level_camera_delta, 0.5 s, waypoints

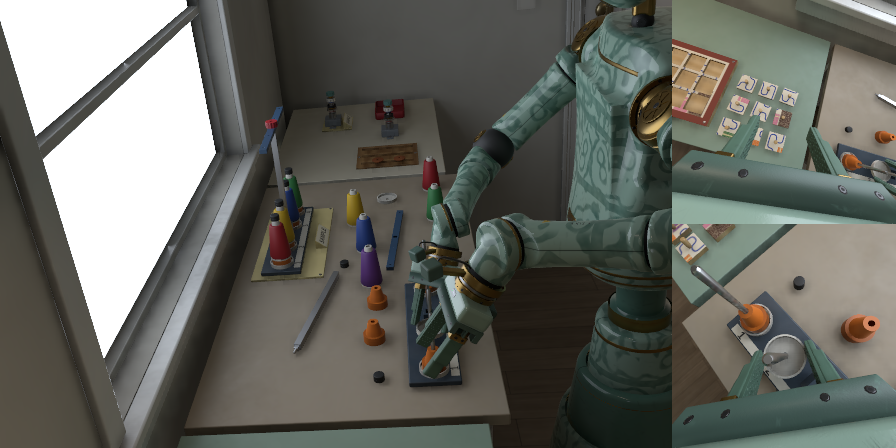R 95 871 1254, -28 86 -43, -84 -1 54, 56. L 64 691 917, -57 82 -3, -4 1 100, 66. Base. Camera 936, -5 45 89, 99 11 0

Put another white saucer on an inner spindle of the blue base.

R499532501500500500496 L500500500 B500500500
